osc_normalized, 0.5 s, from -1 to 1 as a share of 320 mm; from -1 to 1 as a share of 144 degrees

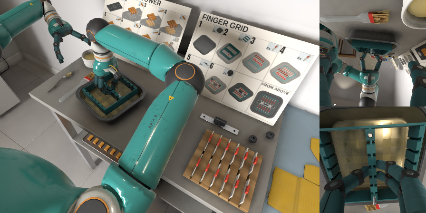R 506 -17 63, -2 3 -100, -89 46 3, 7, tips 0 -13 145, 12 11 146, -12 12 147. L 604 164 123, -41 -77 -49, 90 -44 -6, 126, tips 0 75 146, 12 -73 146, -12 -73 146. Camera 68 -328 594, 61 15 -78, 29 -96 4

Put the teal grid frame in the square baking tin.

[0.002, 0.000, -0.087, 0.001, 0.003, 0.001, 1.00, 0.000, 0.000, 0.000, 0.000, 0.000, 0.000, 0.000, 0.000, 0.000, 0.000, 0.000, 0.000, 0.000, 0.000, 0.000, -1.00, 0.000, 0.000, 0.000, 0.000, 0.000, 0.000, 0.000, 0.000, 0.000]
